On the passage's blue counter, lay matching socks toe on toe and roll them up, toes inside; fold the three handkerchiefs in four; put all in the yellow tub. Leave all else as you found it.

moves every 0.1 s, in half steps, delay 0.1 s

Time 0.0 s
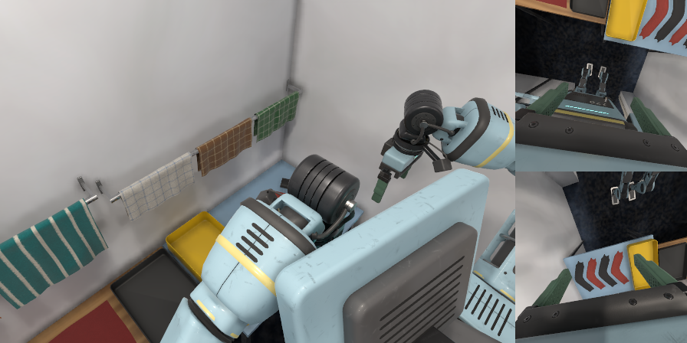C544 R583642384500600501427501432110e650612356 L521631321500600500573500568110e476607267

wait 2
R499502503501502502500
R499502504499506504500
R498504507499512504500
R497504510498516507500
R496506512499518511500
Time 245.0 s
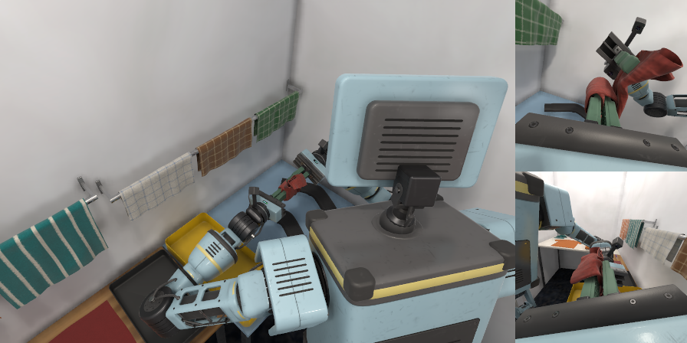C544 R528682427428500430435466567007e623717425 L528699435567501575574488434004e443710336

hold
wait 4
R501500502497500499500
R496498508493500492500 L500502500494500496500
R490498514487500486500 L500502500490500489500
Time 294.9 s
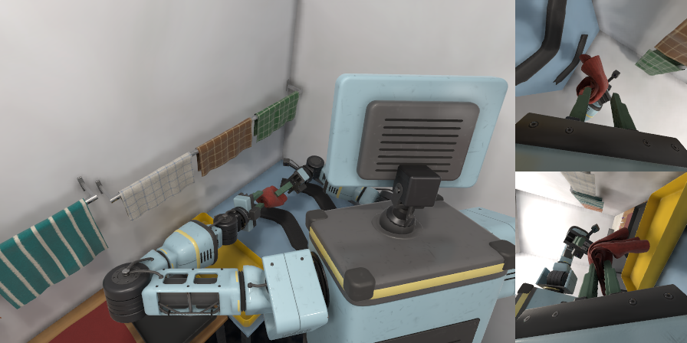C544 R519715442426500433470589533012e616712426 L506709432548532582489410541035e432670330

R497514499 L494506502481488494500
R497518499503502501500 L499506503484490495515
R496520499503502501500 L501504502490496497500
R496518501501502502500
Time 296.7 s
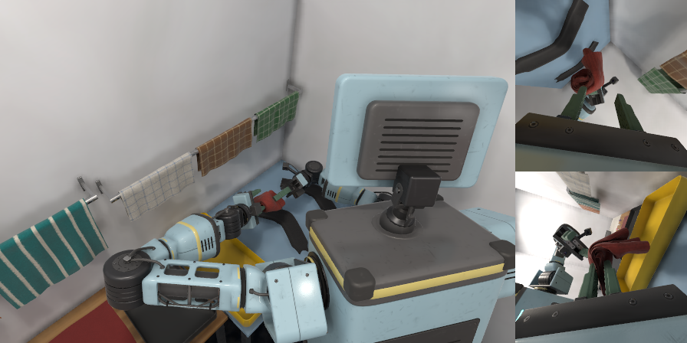C544 R518721442424501435469588537012e615714424 L505710433544541580476420554050e433663334

R497514499503502501500 L501504502478484472500e499500503
R496514499503502501500 L502506499476484472507e501506504
R496514499 L503504501476482474500
R497516499501500502500 L501504502476482474500e499504504
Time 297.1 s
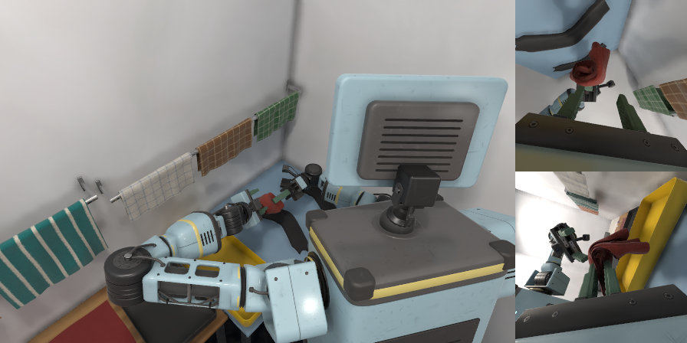C544 R517724442423501436469587538012e614715424 L506711433543546577452440563057e433663336

R498516501503502501500 L501504502476482474500
R496514501503502503500 L501504502476482474504
R496512501 L503502501477482476500
R498514501501502502500 L502504499477480476500
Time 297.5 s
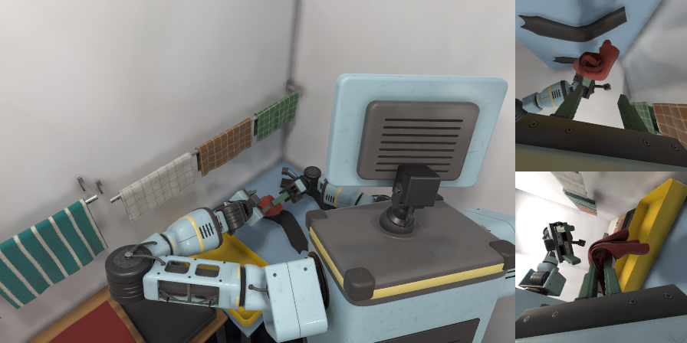C544 R516727442423500437468586540012e613716423 L506712433543551574433462564061e433663338

R497514499503502501500 L502504499476480474500e502510506
R497514499503502501500 L503504501476480474504
R496514499 L500506500477478476500
R496514501501502502500 L503504501478478478500
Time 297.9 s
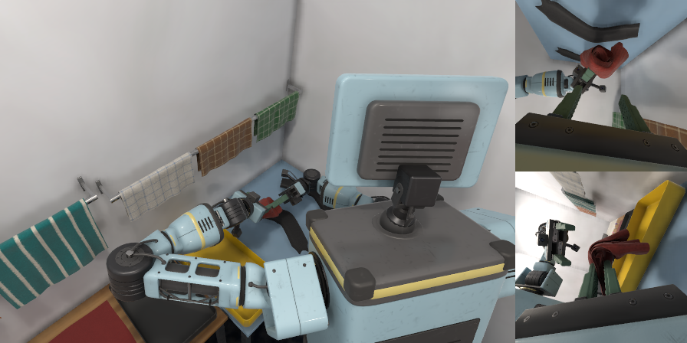C544 R516730442422500438467585541012e612716422 L506713434542556571419487558065e433664339

R498508501 L503504501478478478500
L501504502477478476504
L500504500477478476500
L500504500478478478500
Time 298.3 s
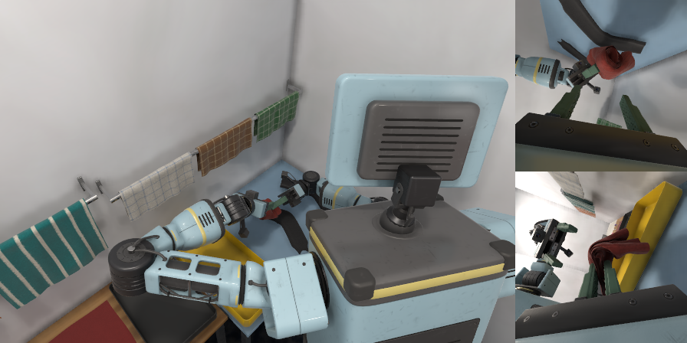C544 R515732442421500438467585542012e611716421 L507714434541561568411511543069e433663342

L502504499478476478500
L503504501478476478504
L503504501478476480500
L500504500476476481500
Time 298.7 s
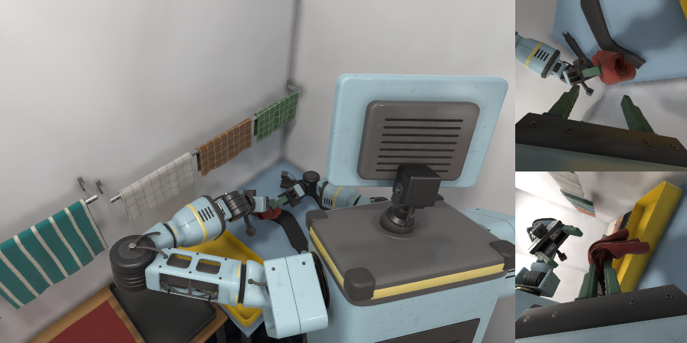C544 R515732442421500438467585542012e611716421 L507715434540565565409533524073e433663344

L500504500476476481500
L501502502478474480503
L503504501478474480500
L502504499478474480500
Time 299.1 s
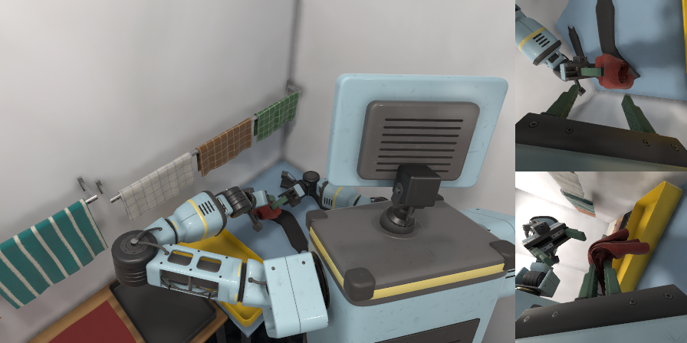C544 R515732442421500438467585542012e611716421 L507715434539570560412548500076e434662346

L502504499479474482500
L502504499477472482504
L501504502477472482500
L501504502479472482500e505490515
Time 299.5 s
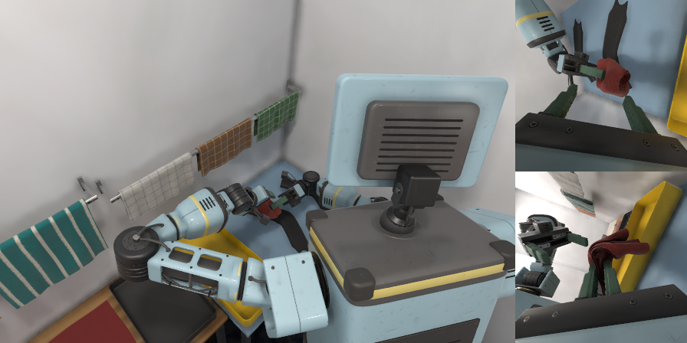C544 R515732442421500438467585542012e611716421 L508716434537574556423558475080e434662349

L500504500480472484500
L502502499480472484504
L502502499480472484500
L500504500478470484500
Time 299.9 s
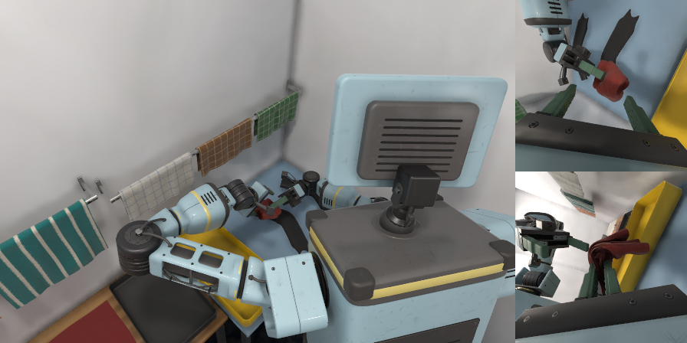C544 R515732442421500438467585542012e611717421 L508717434536577552439562451084e435660352

L501504502478470484500
L503504501480470486504
L502504499480470486500
L500504500480470486500
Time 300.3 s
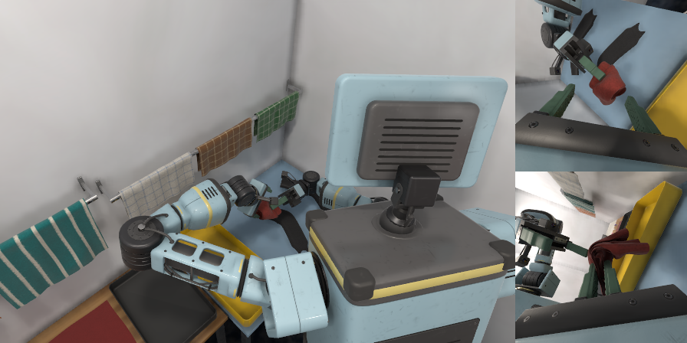C544 R515732442421500438467585542012e611717421 L508718434534581547459558430088e436660355

L500504500480470486500
L503504501481468487504e505490515
L503504501479468488500
L501502502479468488500
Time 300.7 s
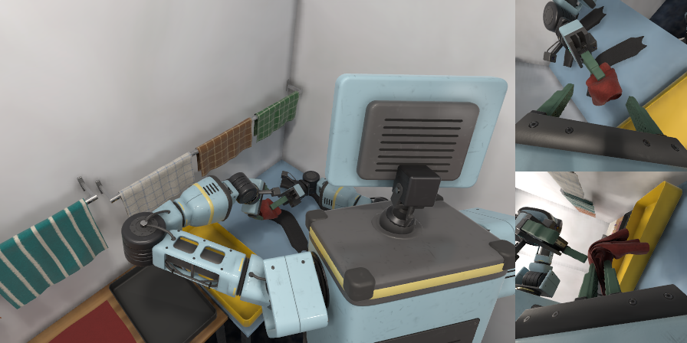C544 R515732442421500438467585542012e611717421 L508719434533584544480551416092e437659357

L500502500481468487500
L500504500482468489504
L502504499482468489500
L502502499482468489500
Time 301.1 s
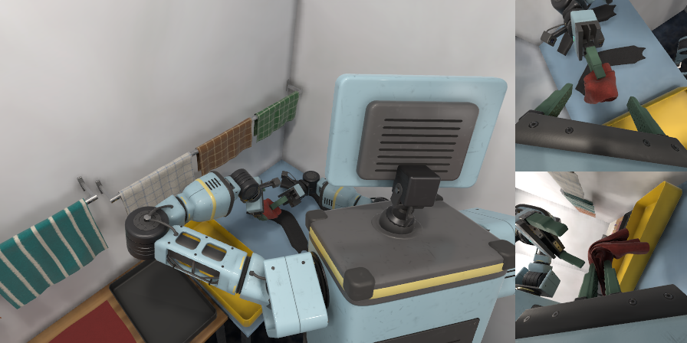C544 R515732442421500438467585542012e611717421 L509719435531587538509537408096e438658360

L500504500482466489500
L500504500482466489504e506492513
L502504499482466491500
L503502501482466491500
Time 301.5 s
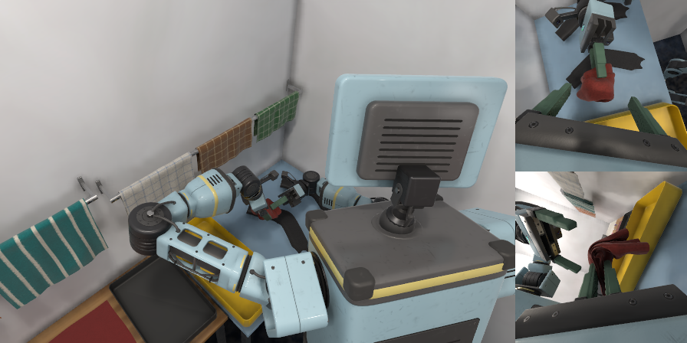C544 R515732442421500438467585542012e611717421 L509720435529590533535522409100e439657363

L501502502482466491500
L500502500483466493503
L500504500485466492500
L501504502485468492500e506492511
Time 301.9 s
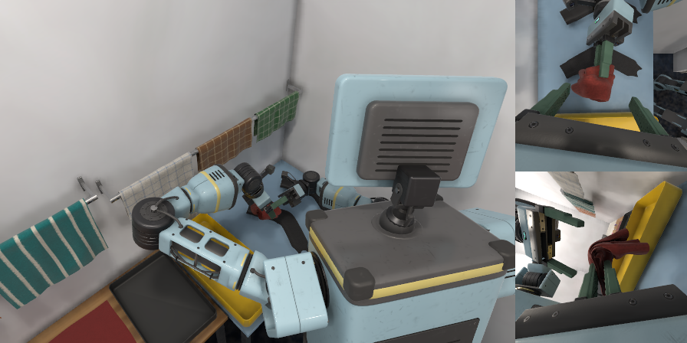C544 R515732442421500438467585542012e611717421 L509721435527592528558508419103e440656366

L500502500490480495500
hold
hold
hold
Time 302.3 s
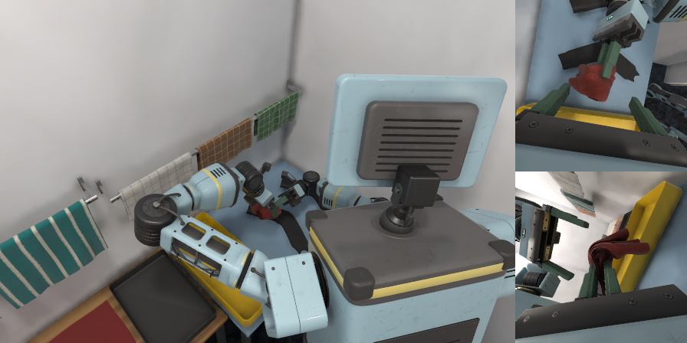C544 R515732442421500438467585542012e611717421 L509721435527593526570500429103e441655367

hold
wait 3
L504514505
L508528510500500500503
L508536512
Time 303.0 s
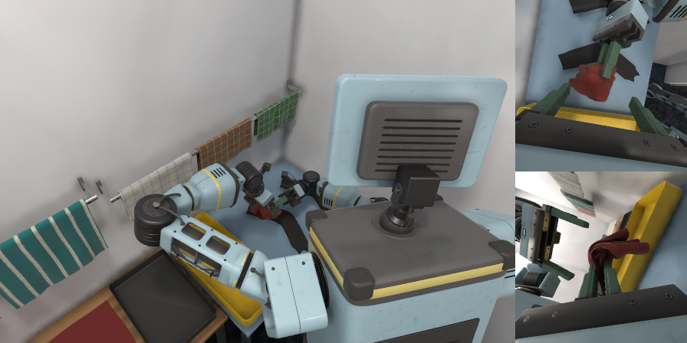C544 R515732442421500438467585542012e611717421 L509721435527593526570500428103e441655368

L506534513
L506534513
L506534513
L506534513
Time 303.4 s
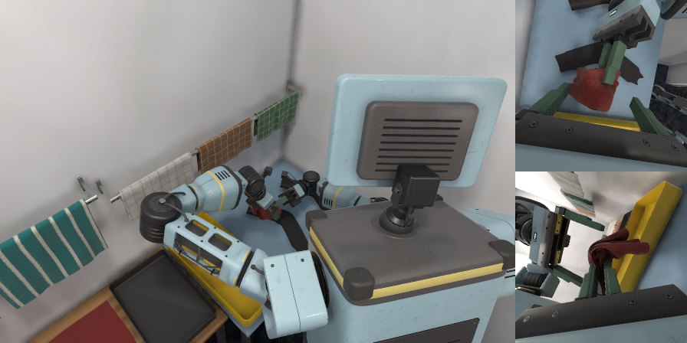C544 R515732442421500438467585542012e611717421 L511730438527593526570500428106e443658372

L506534513500500500503e511508520
L508534510
L508530510500500500494
L506520504
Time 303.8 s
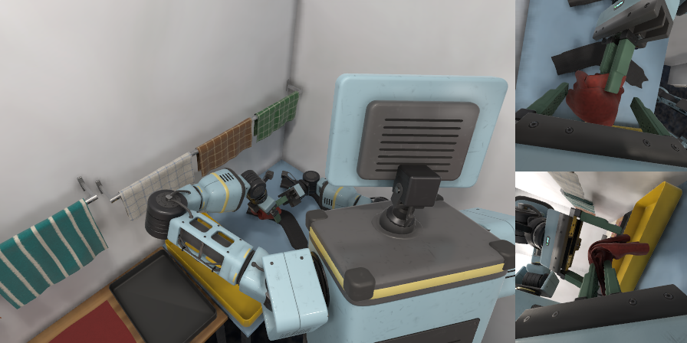C544 R515732442421500438467585542012e611716421 L513737441527593526570500428109e445660376

L504506501502500499494
L503500497
L503500495500500500494
hold
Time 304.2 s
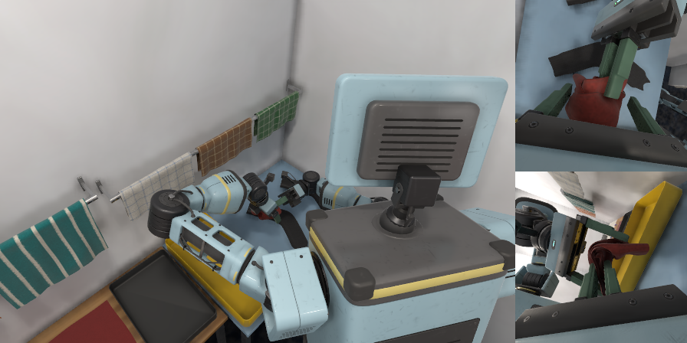C544 R515732442421500438467585542012e611716421 L514739441527593526570500428098e446662377

L504500499500500500494
hold
L501500497500500500494
hold
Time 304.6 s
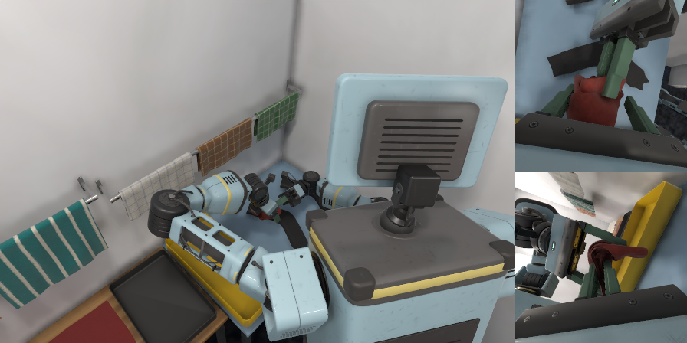C544 R515732442421500438467585542012e611716421 L514739440527593526570500428086e446662378

L499500498500500500494
hold
L500500500500500500494
hold
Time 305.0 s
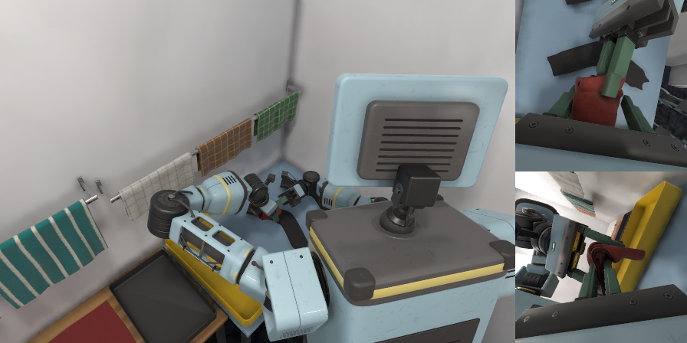C544 R515732442421500438467585542012e611716421 L514739440527593526570500428074e446662377

L500500500500500500494
hold
L502500499500500500494
hold
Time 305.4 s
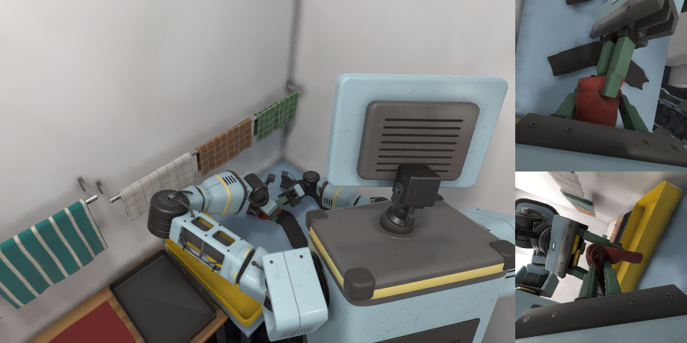C544 R515732442421500438467585542012e611716421 L514739440527593526570500428062e446662377

L500500500500500500495
hold
hold
L500500500500500500494
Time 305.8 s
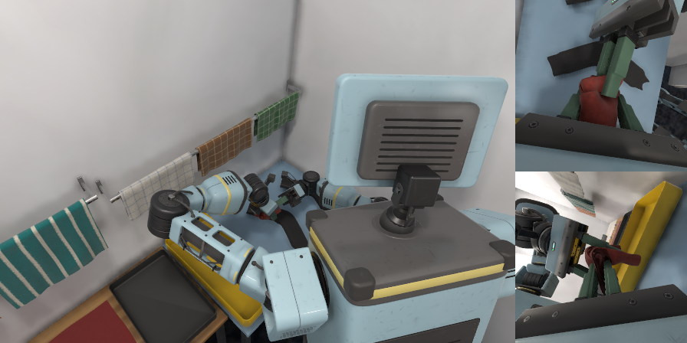C544 R515732442421500438467585542012e611716421 L514739440527593526570500428051e446662377

hold
L502498499500500500494
hold
L502498499500500500497
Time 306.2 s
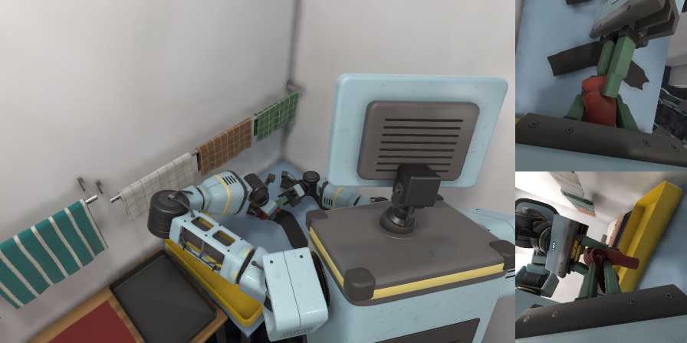C544 R515732442421500438467585542012e611716421 L514739440527593526570500428040e446662377

hold
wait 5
L500500500500500500496
hold
hold
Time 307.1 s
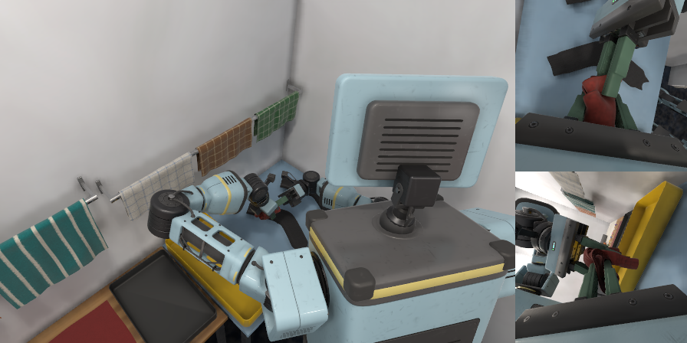C544 R515732442421500438467584542012e611716421 L514739440527593526570500429037e446662377

R501500502
R501500502500500500510 L502500499500500500497
R503500503
R503502503500500500514 L503498501501500502495
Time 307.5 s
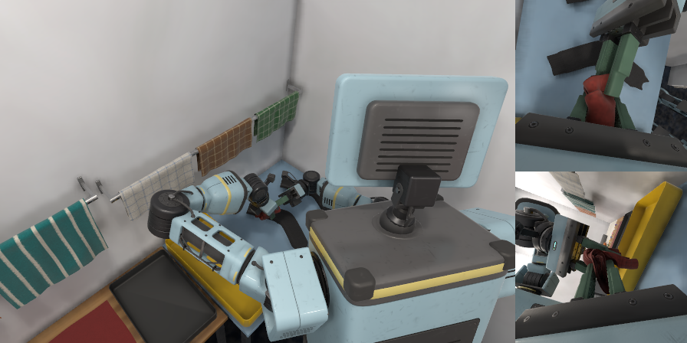C544 R516732442421500438467584542022e611716421 L514740440527593526570500429034e446662377

R503502503
R503502503 L502498499502502499496
R506502504 L500498500
R508500506 L500500500500500500496
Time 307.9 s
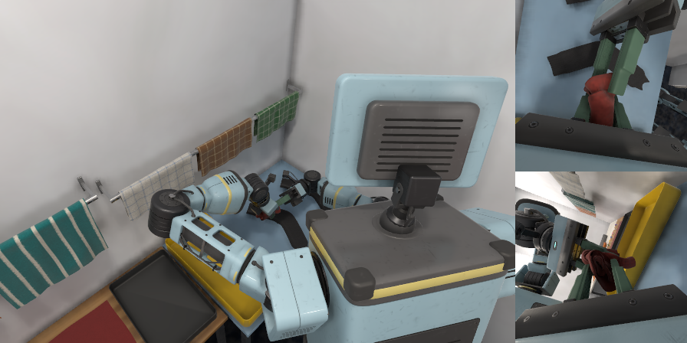C544 R517732443421500438467584542034e611716422 L514739440526593526570500428026e446662378

R513498506 L500500500
R515498508500500500504 L500500500500500500500
R515498508
R518498509
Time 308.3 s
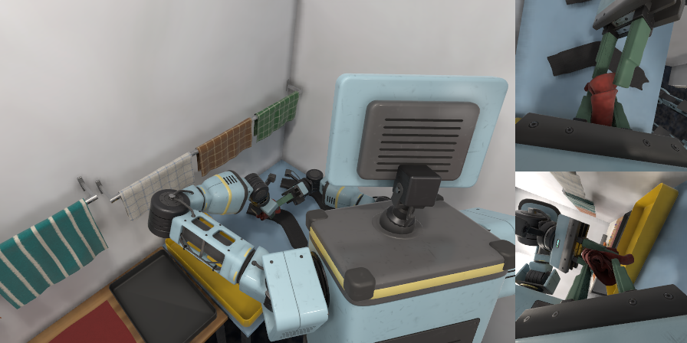C544 R520732445421500438467584542038e613716422 L514739440526593526570500428023e446662378

R520498510
R522498509
R522498509
R518498509500500500503
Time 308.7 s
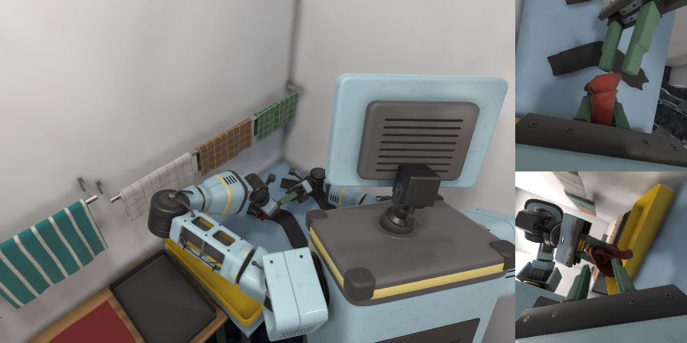C544 R523732446421500438467584542038e616717423 L514739440526593526570500428023e446662378

hold
hold
R500500500
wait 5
L492498496499490496500
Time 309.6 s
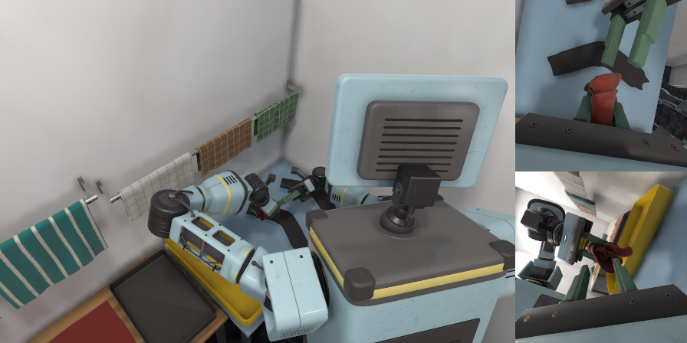C544 R526731447421500438467584542041e618717423 L514739440526593526570500428023e446662378

L485494492499478492500
L480494490501474491500
L480496492501474491500
L478496493499472490500
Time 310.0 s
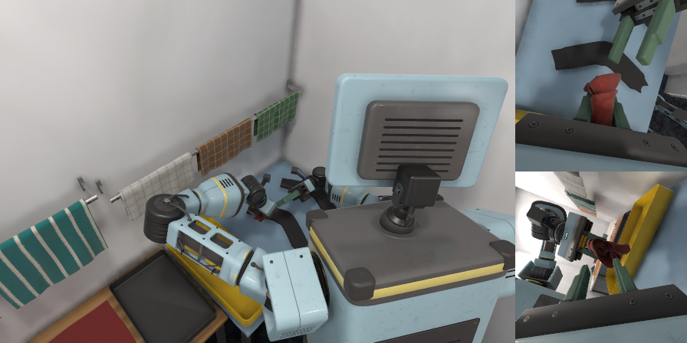C544 R526731447421500438467584542041e618717423 L512738439527592530578497438023e443663373

L477496493499472490500e486500471
L476498491499474492500
L474500492499474492500
L472500493499472490500
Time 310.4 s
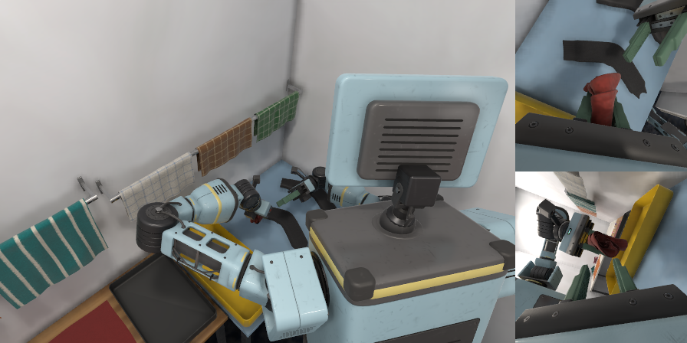C544 R526731448421500438467584542041e618717423 L507738437527590535589491454023e440663367

L470500493501470489500
L465502495501468489500
L460502495499468490500
L456502496499468490500
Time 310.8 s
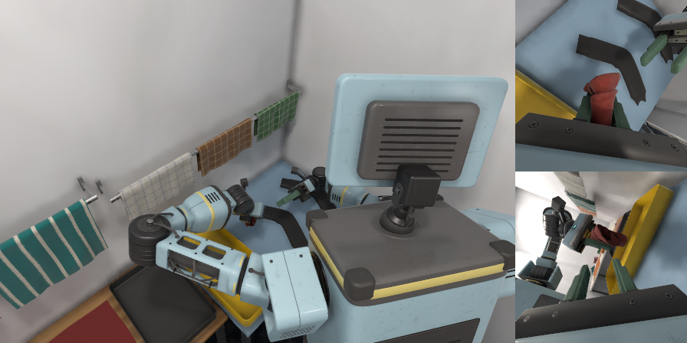C544 R526731447421500438467584542041e618717423 L500738436526588540595484475023e437666359

L454504495499468490500
L452506495501468489500
L451506498500468487500
L449508498500468487500
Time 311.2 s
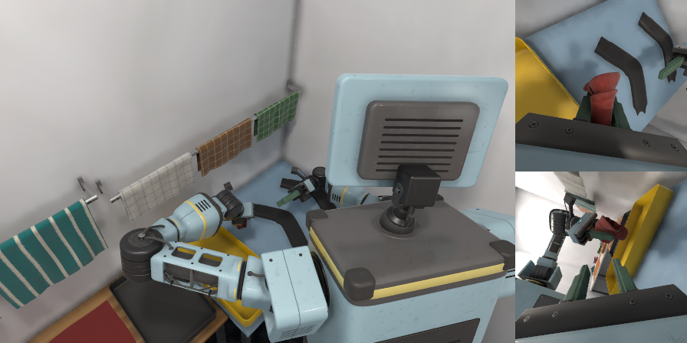C544 R526731447421500438467584542041e618717423 L490739434522586545597476498023e434668350

L447510499499470490500
L447510499499470490500
L448508501499468490500
L449510500499468490500
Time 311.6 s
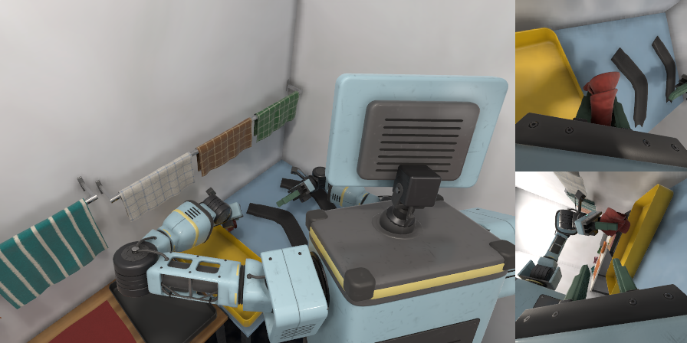C544 R526731447421500438467584542041e618717423 L479741434519585550593468520023e433670343

L452512502501468489500
L454512503501468489500
L457512504499468490500
L461512505499468490500e499496498
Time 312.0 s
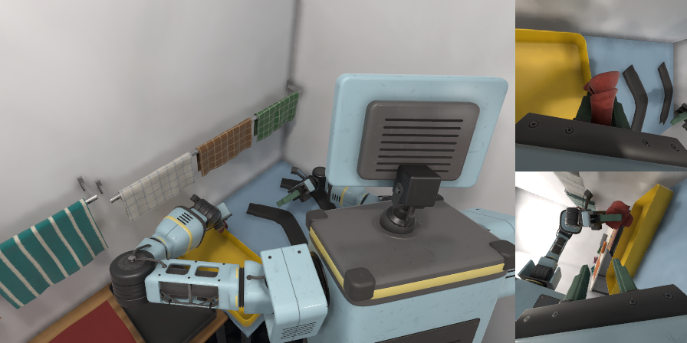C544 R526731447421500438467584542041e618717423 L468743434513584553582461541023e433671338

L464514506501468489500
L469514508501468489500
L475514508499470490500
L482518508500482494500
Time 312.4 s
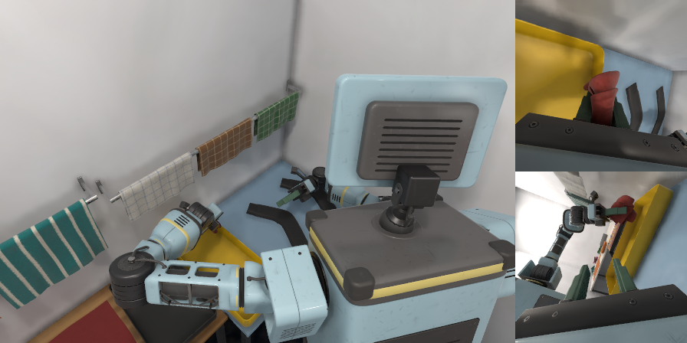C544 R526731447421500438467584542041e618718424 L461746435508583555569455557023e433671338

L484522508
L485526507
L488528508
L488530508
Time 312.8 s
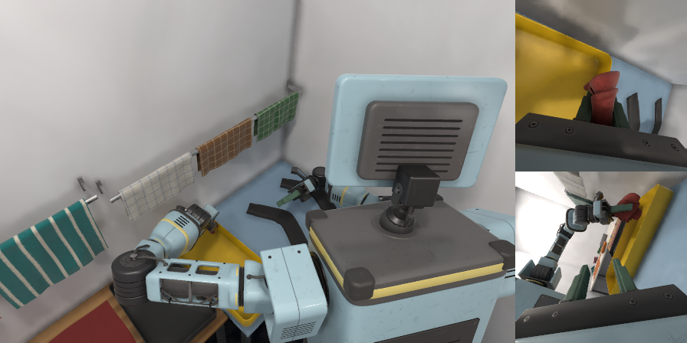C544 R526731448421500438467584542041e618718424 L457751437505583556560453564023e433672340

L490534508
L490536508
L491534505
L495520504
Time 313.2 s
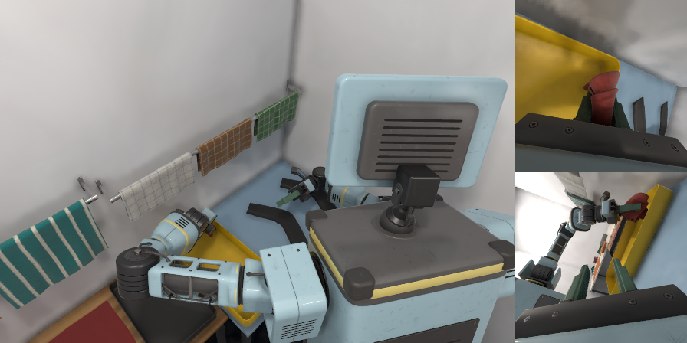C544 R526731447421500438467584542041e618718424 L455758439505583556561453564023e433674344

hold
hold
hold
hold
hold
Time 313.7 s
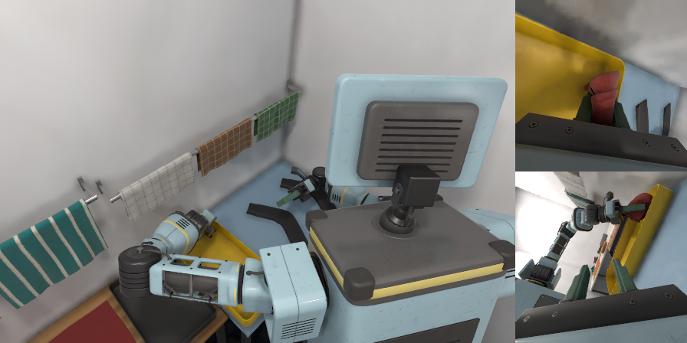C544 R526731447421500438467584542041e618718424 L454760439505583556561453564023e434675345

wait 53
L498508501
L498514501
L497516499
L497514499
L496514499
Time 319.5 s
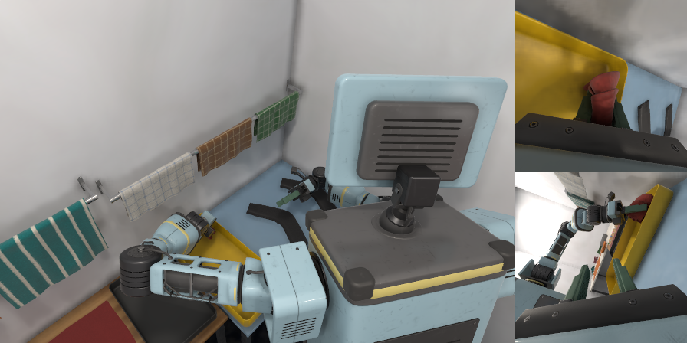C544 R526731448421500438467584542041e618718424 L454763439505583556561453564023e434676346

L496514499
L495512497
L494512496
L494510494
